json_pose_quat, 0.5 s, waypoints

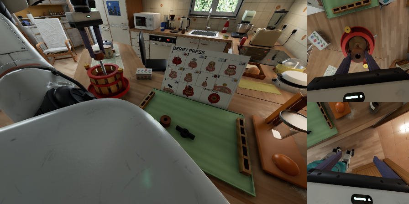R 330 -280 347, 0 0 -100, 0 -100 0, 128. L 173 706 271, -1 0 -100, -89 -46 0, 52. Base. Head 58 44. Camera 114 69 471, 38 61 -69, 85 -53 0
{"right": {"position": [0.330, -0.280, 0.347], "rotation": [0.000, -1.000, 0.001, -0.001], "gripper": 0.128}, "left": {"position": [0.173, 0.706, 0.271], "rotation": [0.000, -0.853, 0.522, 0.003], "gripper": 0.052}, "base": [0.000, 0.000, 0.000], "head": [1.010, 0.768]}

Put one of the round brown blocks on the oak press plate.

{"left": {"position": [0.173, 0.706, 0.184], "rotation": [0.000, -0.853, 0.521, 0.002], "gripper": 0.042}, "head": [1.008, 0.768]}
